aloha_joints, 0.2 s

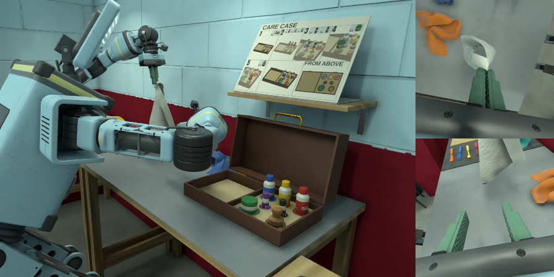R joints 114 66 -82 113 -40 48 -63, 480 -157 189, 6 90 -42, 100 -5 3, 51. L joints 149 20 -80 69 -63 105 -31, 531 81 380, 1 -22 -98, -100 0 -1, 2. Torso joints 350. Base. Camera -225 -1090 477, 66 71 -25, 74 -68 3
[2.602, 0.348, -1.400, 1.212, -1.101, 1.837, -0.543, 0.02, 1.987, 1.159, -1.431, 1.967, -0.692, 0.835, -1.092, 0.46, 0.350, 0.000, 0.000, 0.000]

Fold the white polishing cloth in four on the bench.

[2.631, 0.293, -1.371, 1.159, -1.073, 1.841, -0.512, 0.00, 1.913, 1.165, -1.396, 1.962, -0.607, 0.770, -1.169, 0.46, 0.350, 0.000, 0.000, 0.000]
